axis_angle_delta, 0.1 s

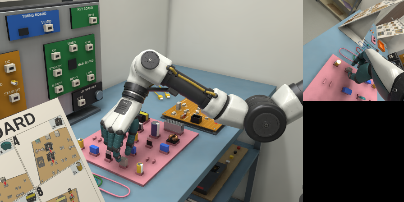R 613 -66 48, 2 3 -100, 36 93 4, 12, tips 15 28 124, 15 66 125, 6 44 75, -10 40 66, -21 39 60. Base. Camera 420 589 489, 17 -90 -40, -98 -20 3

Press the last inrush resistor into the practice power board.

position: 0.0 -0.1 -0.9; gripper: 1.2; thumb: 0.0 0.0 0.0; index: 0.0 0.0 0.0; middle: 0.0 0.0 -0.1; ring: 0.0 0.0 0.0; little: 0.0 0.0 0.0
base: 0.0 0.0 0.0
